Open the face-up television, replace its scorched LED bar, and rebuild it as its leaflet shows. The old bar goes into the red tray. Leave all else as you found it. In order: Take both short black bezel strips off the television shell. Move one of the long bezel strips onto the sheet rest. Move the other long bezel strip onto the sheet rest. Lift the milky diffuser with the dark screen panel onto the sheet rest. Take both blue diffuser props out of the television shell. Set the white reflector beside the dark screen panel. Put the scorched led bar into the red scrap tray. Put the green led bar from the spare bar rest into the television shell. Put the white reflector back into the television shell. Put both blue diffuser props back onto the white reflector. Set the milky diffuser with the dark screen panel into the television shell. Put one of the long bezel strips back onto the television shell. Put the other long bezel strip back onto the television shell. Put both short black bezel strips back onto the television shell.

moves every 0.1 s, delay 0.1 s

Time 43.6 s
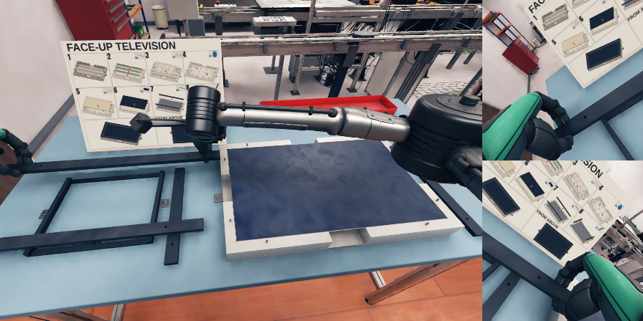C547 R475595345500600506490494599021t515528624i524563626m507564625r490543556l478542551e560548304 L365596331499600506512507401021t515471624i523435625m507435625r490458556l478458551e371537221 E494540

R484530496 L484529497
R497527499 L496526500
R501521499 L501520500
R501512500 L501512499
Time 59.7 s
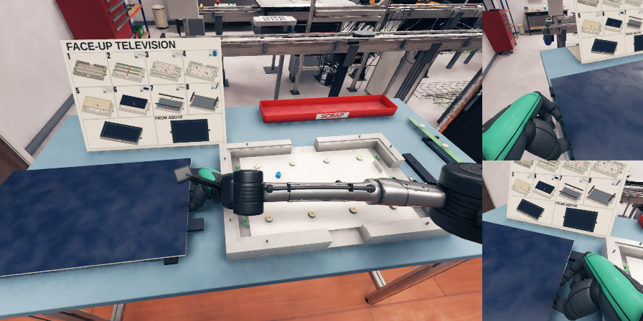C547 R472612322446584492489502599010t518529625i515564625m506544575r490540566l479539560e585566291 L354612306553585505514497401009t515471624i516437625m506456573r490460565l479461559e371538217 E494540

R505490502t499500500 L494489499t500501500
R503479501t496501500i500499500 L498478499
R501468500t495501500 L499468499i500500499
R500464500e500481507 L499463500i500501500
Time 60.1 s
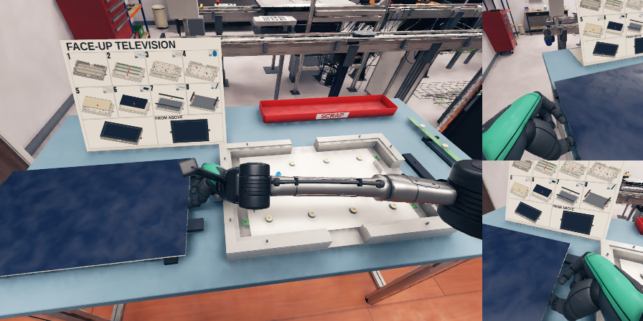C547 R474607323446584492489502599012t518528625i515566625m506544575r490540566l479539560e588564291 L352607306553585505514497401013t515473624i515433626m506456574r490460566l479461560e371538216 E494540

R500466500e500481507 L500465500
R500476500e500486505 L501475500500500500500
R500489500 L500489500
hold
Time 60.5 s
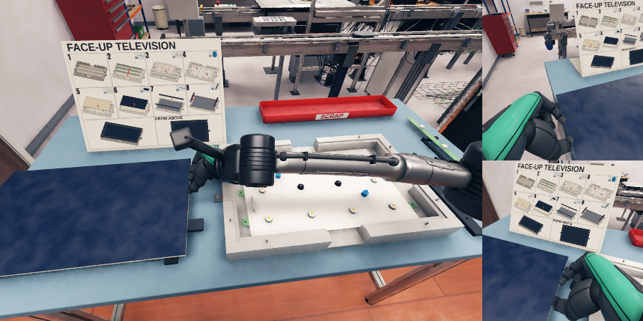C547 R474594323446584492489502599011t515529625i516565625m506544574r490540566l479539560e588558294 L352594306553585506514498401013t515473624i515434626m506456574r490460566l479461560e372536212 E494540

hold
hold
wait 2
R500501499
hold
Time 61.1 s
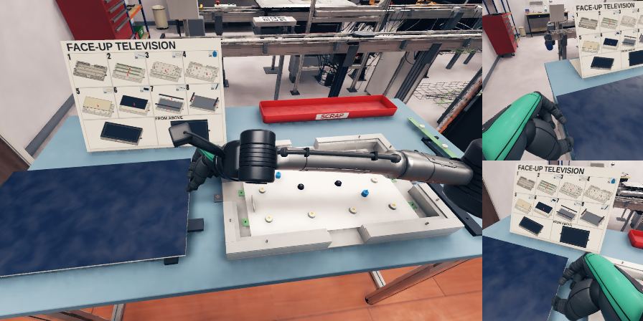C547 R474593323446584492489502599011t515529625i516565625m506544574r490540566l479539560e588557294 L352593306553585506514498401013t515473624i515434626m506456574r490460566l479461560e372536212 E494540

R499501499
hold
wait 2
Lt500504501i500494501m500500504
Lt500516502i501482502m499496521
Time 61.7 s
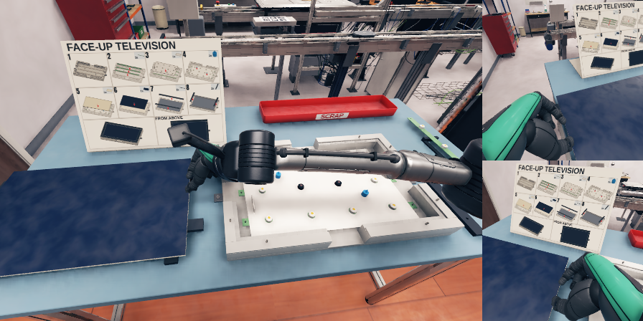C547 R474593323446584492489502599011t515529625i516565625m506544574r490540566l479539560e587558294 L352593306553585506514498401014t515473624i515433626m506456575r490460566l479461560e372536212 E494540

Lt500529501i504470501m498474543
Lt500533498i506468497m498449545
Lt500526497i506478496m501443529
Li505489497m502464509
